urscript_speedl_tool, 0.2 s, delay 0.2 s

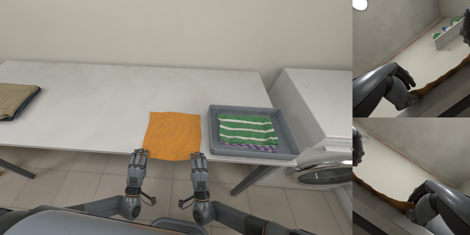R 79 648 285, -6 14 99, -1 -99 14, 10, tips 18 38 121, 25 61 123, 6 68 123, -14 65 121. L -141 644 298, 13 14 98, -3 99 -13, 21, tips 17 -27 124, 25 -64 125, 6 -65 125, -14 -64 121. Base. Head 9 52. Camera 1467, 0 78 62, 100 0 0

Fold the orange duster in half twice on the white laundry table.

speedl(in_tool([-0.001, -0.005, 0.005, 0.00, 0.00, 0.00]), a=5) # right
rq_move(233) # right
set_thumb([0.000, 0.016, -0.002]) # right
set_index([0.001, -0.012, -0.002]) # right
set_middle([0.000, 0.004, 0.002]) # right
set_ring([0.001, -0.013, 0.000]) # right
speedl(in_tool([-0.003, 0.008, 0.003, -0.04, 0.04, 0.00]), a=5) # left
rq_move(236) # left
set_thumb([0.000, -0.016, 0.000]) # left
set_index([-0.001, 0.014, 0.000]) # left
set_middle([0.000, 0.016, 0.000]) # left
set_ring([0.001, 0.016, 0.000]) # left
set_base([0.000, 0.000, 0.00])
set_head([0.00, 0.00])
